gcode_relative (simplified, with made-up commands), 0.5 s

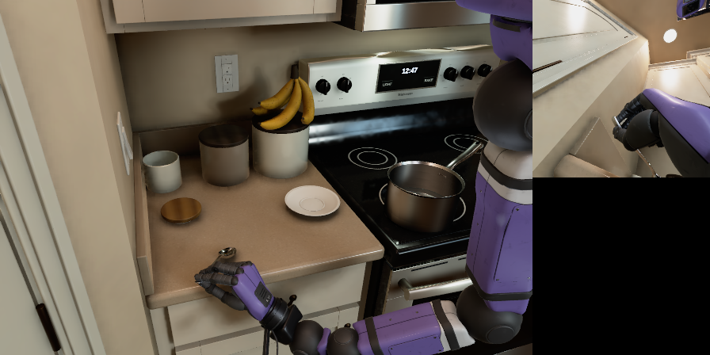R 401 -220 44, 80 -60 -5, 5 -2 100, 0, tips 16 44 121, 23 61 122, 5 55 122, -7 29 64, -17 31 57. Base. Camera 448 371 606, -25 -83 -50, -96 29 0

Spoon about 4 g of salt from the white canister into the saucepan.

G91 G1 X1.2 Y-5.7 Z15.6 A-0.4 B0.1 C0.0 S0.0
M100 (thumb) -1.6 -0.2 0.1
M100 (index) -0.5 -2.0 -0.3
M100 (middle) 0.3 1.6 0.9
